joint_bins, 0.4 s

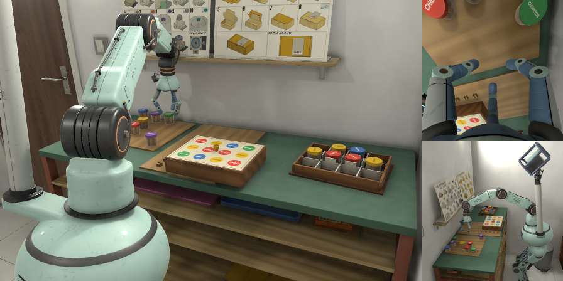R joints -20 48 56 1 66 67, 606 240 107, 2 6 -100, 68 -73 -3, 56, tips 0 -36 146, 31 18 147, -31 18 147. Torso joints 280. Base. Camera -566 -572 535, 82 44 -37, 45 -89 -5

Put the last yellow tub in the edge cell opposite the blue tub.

128 128 128 128 128 128 102 128 128 128 128 128 128 128 128 128 128 128 180 128
